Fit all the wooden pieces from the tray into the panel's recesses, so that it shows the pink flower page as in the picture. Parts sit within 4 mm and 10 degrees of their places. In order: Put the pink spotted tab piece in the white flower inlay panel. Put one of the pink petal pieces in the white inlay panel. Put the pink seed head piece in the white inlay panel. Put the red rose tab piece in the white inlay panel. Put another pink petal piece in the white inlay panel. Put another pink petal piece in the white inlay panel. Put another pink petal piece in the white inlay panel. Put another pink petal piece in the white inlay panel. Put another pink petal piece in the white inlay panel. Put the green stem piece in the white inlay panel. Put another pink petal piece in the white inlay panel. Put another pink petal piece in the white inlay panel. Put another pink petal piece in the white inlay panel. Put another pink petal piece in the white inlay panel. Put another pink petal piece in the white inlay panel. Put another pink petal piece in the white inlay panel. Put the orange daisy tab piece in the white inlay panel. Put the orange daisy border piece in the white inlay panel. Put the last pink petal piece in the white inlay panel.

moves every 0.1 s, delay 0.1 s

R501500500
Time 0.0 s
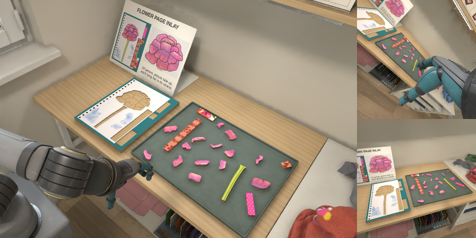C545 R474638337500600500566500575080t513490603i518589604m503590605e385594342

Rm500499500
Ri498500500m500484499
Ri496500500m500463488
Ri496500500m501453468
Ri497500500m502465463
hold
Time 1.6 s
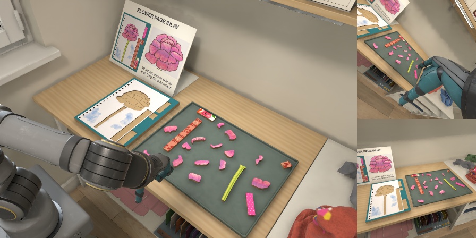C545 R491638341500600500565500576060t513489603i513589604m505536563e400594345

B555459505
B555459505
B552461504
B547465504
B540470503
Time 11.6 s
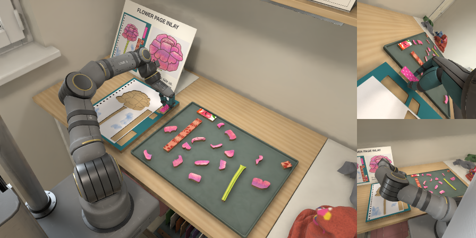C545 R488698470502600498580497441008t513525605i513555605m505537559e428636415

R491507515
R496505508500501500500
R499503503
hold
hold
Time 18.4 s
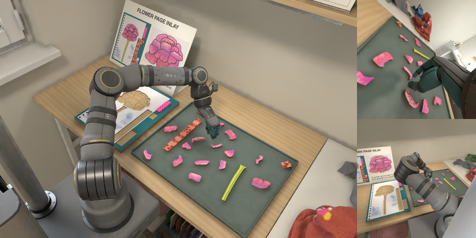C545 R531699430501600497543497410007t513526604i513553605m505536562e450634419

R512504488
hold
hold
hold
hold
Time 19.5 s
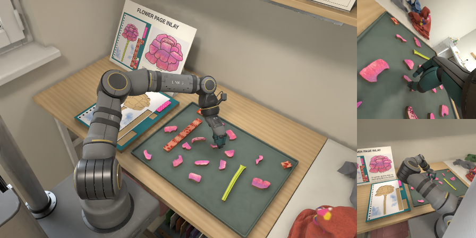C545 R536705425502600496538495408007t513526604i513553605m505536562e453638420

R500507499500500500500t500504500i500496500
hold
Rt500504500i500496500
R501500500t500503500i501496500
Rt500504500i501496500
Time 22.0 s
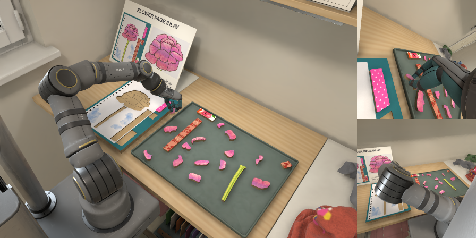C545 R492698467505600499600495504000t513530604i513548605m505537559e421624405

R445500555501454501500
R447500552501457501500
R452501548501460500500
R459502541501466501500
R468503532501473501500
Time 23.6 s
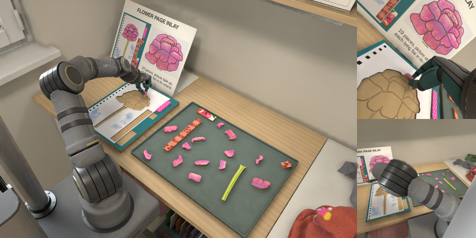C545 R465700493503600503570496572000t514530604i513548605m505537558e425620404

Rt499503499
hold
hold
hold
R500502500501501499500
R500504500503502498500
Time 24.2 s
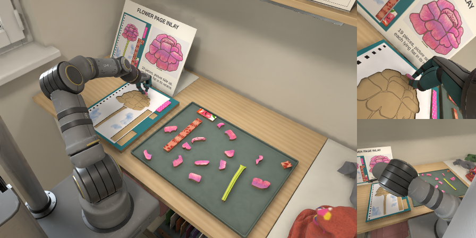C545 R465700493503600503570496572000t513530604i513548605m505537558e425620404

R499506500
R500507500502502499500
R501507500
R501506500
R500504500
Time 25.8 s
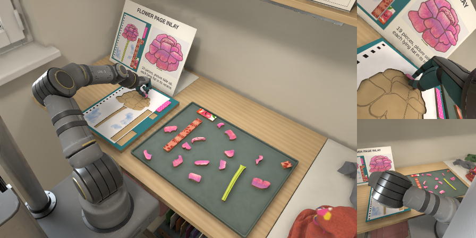C545 R465704494509599510573487567001t513530604i513549605m505537558e418625404

Rt500498500i500502500
Rt500498500i499503500
hold
Rm500500502
R500499500t500499500i500502500
R501495500
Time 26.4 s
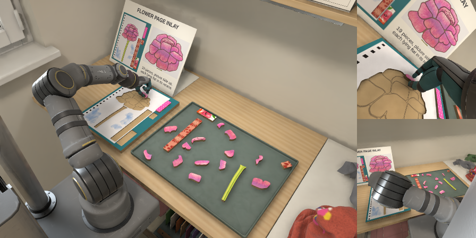C545 R465704494509599510573487567005t513527604i513552605m505537559e418625404

R501490499m500500502
R504488496500498501500
R508488490500495501500t500498500i500502500
R516489482499490501500m500500501
R525490472499485501500
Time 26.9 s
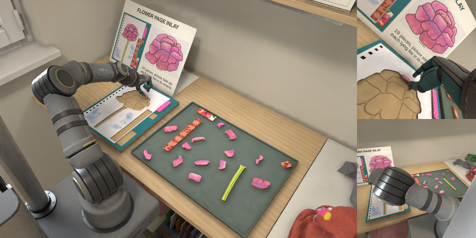C545 R466700492508599510571487569007t513525604i513554605m505537561e420622403

R534492461498479501500
R539495454498475501500
R536496457498476501500
R529496464499480501500
R523496472499483501500
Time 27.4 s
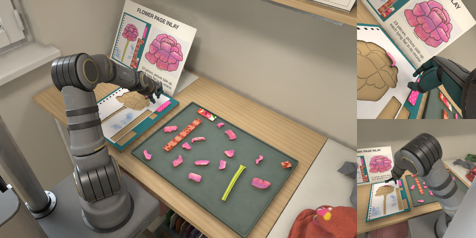C545 R479699478504600509550490586008t512524604i513555605m505537562e439606395

R521498475499486501500
R521498476499486500500
R521499476499487500500
R521499476499487501500
R521499476499487501500
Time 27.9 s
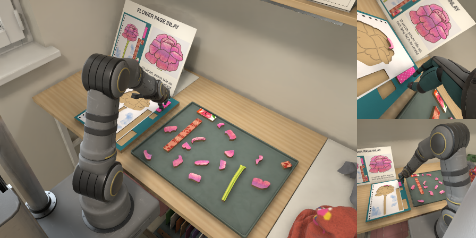C545 R487698468503600508532491594008t512524604i513555605m505537562e460600386

R521499477499487501500
R521498477500487501500
R521498476500487501500
R527498469499483501500
R535497461499479500500e561536433
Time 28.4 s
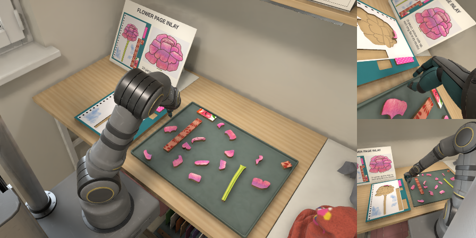C545 R494699459501600507515493599008t512524604i513555605m505537562e479602373

R542497454499474500500e560548424
R546496450500472500500e550557424
R543499451499473500500e539558434
R538502457499476500500e526551450
R529504466499481500500
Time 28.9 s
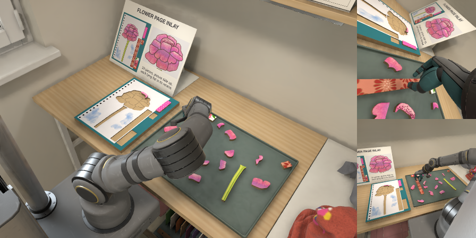C545 R510698441500600505481495598008t512524604i513555605m505537562e500619347

R520506476499487501500
R512505485499492501500
R507504492
hold
hold
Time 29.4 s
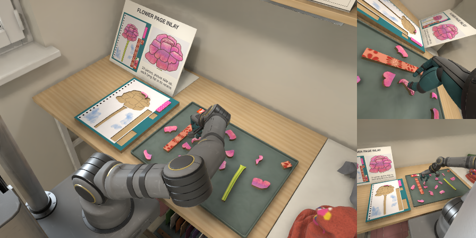C545 R517700433499600504467496594008t512524604i513555605m505537562e505630338

hold
hold
hold
hold
R499500501
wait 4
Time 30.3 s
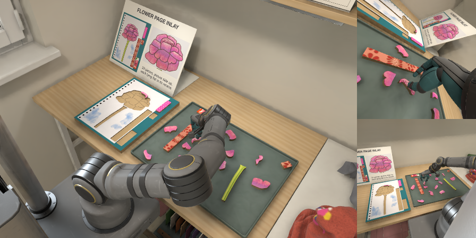C545 R517700433498600503467496594008t512524604i513555605m505537562e505630338

R500504500
R500508500
R500513500
R500515499
R500514499
R500511500
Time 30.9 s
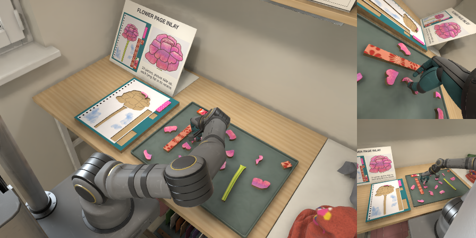C545 R517704433498600503467496594008t512524604i513555605m505537562e506631338

R500507500
hold
hold
Rt500502500i500498500
Rt500504500i500495500
Rt500504500
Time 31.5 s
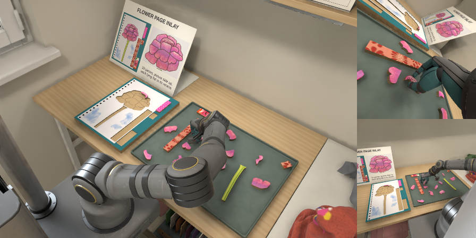C545 R517706433498600503467496594007t513525604i513554605m505537562e507632338

Rt500504500i500495500
Rt500501500i500497500
Rt500502499i500496499m500500499
Rm500500498
R500496500t501505499i501495499m500500497
R499490501i501496499
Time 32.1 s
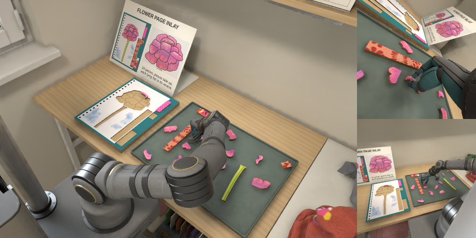C545 R517706433498600503467496594003t512527604i513549606m505537561e506632338

R497485504500501500500m500500498
R493482508500503500500t500504499
R485483516500505500500
R477484524500508500500
R468488534500512500500
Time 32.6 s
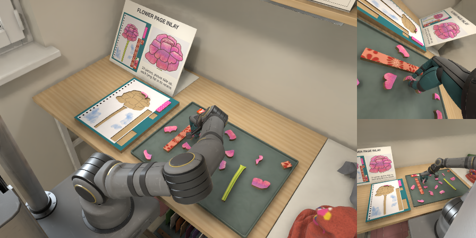C545 R514701436499600504470496595003t512528604i514549606m505537559e504627341

R462491542500515500500
R455495549500518500500
R450498553500520500500
R449500554500520500500
R450500554501520499500
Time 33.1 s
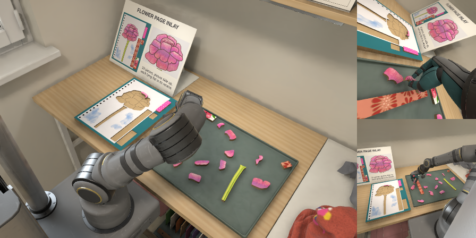C545 R500698451499600502488497599003t512528604i514549606m505537558e497613356

R454498551501519499500
R457496548502518499500e435481559
R459495546502517499500e438490550
R459495546502517499500e442498545
R457497547501517499500e444505542
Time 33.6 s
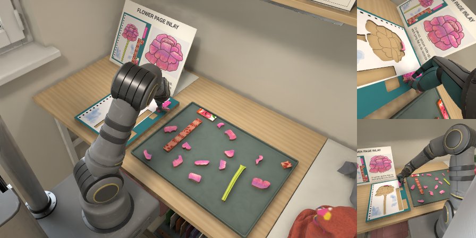C545 R482699470500600503513498599003t512528604i514549606m505537558e474603382

R457497548501517499500e448511539
R457499548500517499500
R462501543501516499500
R468504536500514499500t502504499
R476505526500510499500
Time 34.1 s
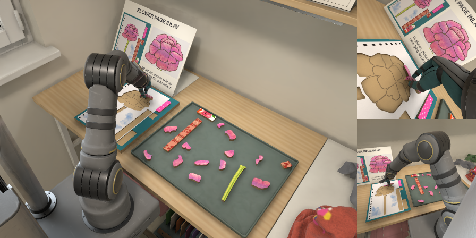C545 R463698489500600503536497593003t512528604i514549606m505537558e453608399

R484505518500507499500
R491504510
R496503505
hold
hold
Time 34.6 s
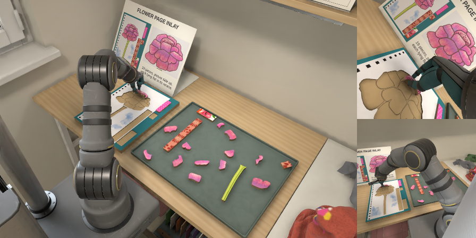C545 R457700495502600503544497590003t514527605i514549606m505537558e449611403

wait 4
R501499499
hold
hold
R502500499500499499500
R503501500500498498500
R503503500t499504499
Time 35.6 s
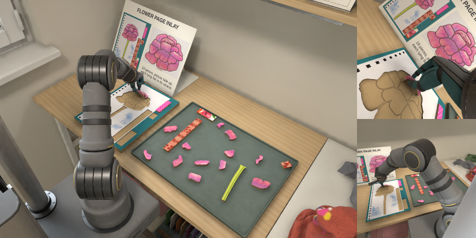C545 R458700495502600503543496590003t514527605i514549606m505537558e449611403

R502505500500499498500
hold
hold
R501501499
hold
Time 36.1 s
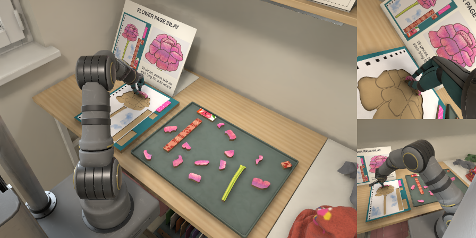C545 R458702495504600503542495591003t512528604i514549606m505537558e448612404

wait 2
R501502500501503500500
R501503500503506500500
R501505500504506499500
R501505500505504499500
hold
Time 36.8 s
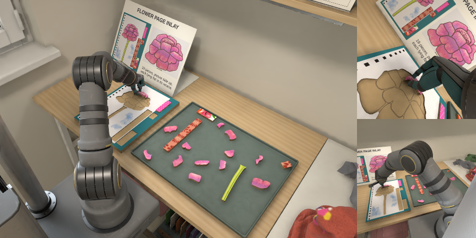C545 R458703495505600505547493588003t512528604i514549606m505537558e446613404

Rt501503499i500497499
Rt500501500i500499500
Rt500499500i500501500
Rt500499500i500501500
Rt500498500i500502500
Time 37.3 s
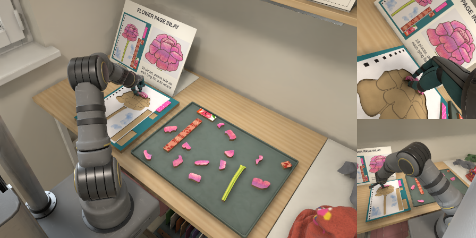C545 R458704496505600508547490588004t512526605i513550606m505537558e443613404

Rt500497500i500503500
hold
Rt501500500i499503500m500500502
R501499499t500501500i499501500
R501494499t500501500m500500503
R501490499
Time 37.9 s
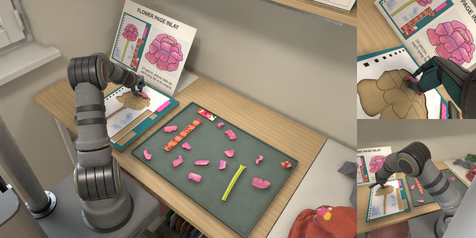C545 R458704495505600508547490588008t513525605i513554606m505537560e443613404

R505488497
R511489495500501500500t500499500i500501500m500500501
R522490491500502500500t500493500i500507500
R533489487499503500500t500492500i500508500
R545491481499504501500
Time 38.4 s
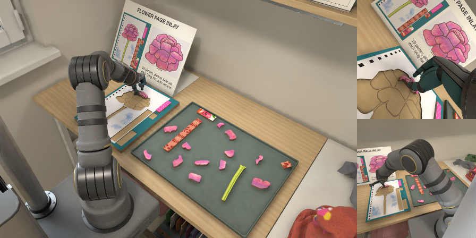C545 R461700494506600508548490587010t512523605i513555606m505537562e445611402

R556493476498505501500
R565496472498505502500
R572498470498506502500
R575500468498506502500
R576500468499506502500
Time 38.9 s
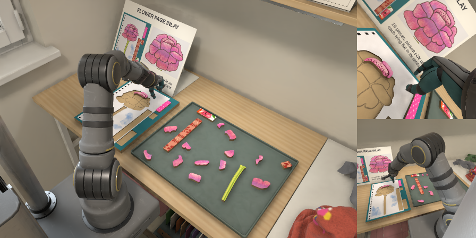C545 R481698486504600506553493584019t512517605i513562606m505537562e454607397

R576500468499506501500
R576499468499506501500
R573500469498506501500
R567501472498505502500
R556503476499505502500
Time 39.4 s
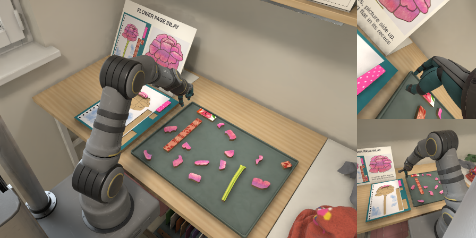C545 R513698473503600503560496580020t512517605i513562606m505537562e472607391

R545504481
R532505486500503501500
R522505491
R512504494
R506502497
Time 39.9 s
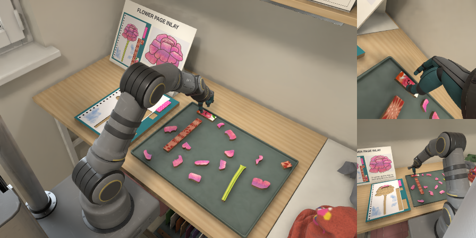C545 R528700467501600502564498577020t512517605i513562606m505537562e480609388

R502500499
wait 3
R501500500
R500504500
R500508499
R500513499
